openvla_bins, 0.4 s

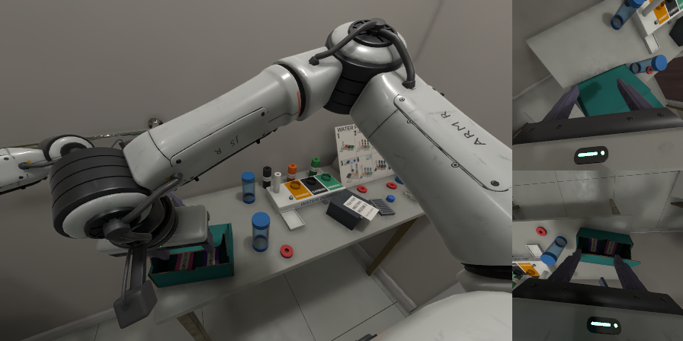R -143 166 360, -5 57 82, -99 9 -12, 80. L -244 125 488, 35 60 72, 94 -20 -28, 94. Base. Camera 560, 0 -82 -58

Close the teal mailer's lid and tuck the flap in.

128 128 128 128 128 128 159 172 124 152 121 181 114 251 128 128 128
